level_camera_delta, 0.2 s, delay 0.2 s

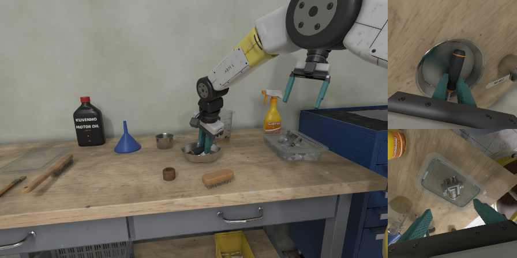R 393 121 791, -34 92 -19, 74 14 -66, 100. L 31 277 763, -9 89 45, -62 -40 68, 22. Camera 1196, -1 26 97, 100 3 0

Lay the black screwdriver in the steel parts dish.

R500500500500500500500 L500500500500500500512
